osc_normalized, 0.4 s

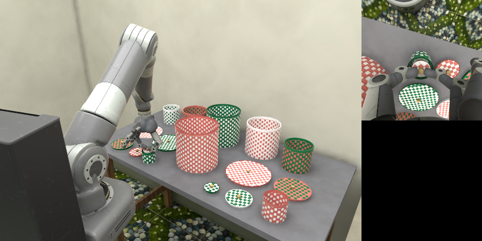R 631 136 62, 0 0 -100, 10 99 0, 11, tips 0 -20 158, 30 118 162, 0 14 160, -30 118 162. Base. Camera -372 -455 718, 84 35 -41, 37 -93 -3

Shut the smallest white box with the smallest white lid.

[0.007, -0.011, -0.022, 0.000, 0.000, 0.000, 0.88, 0.000, 0.000, 0.000, 0.000, 0.000, 0.000, 0.000, 0.000, 0.000, 0.000, 0.000, 0.000, 0.000, 0.000, 0.000]
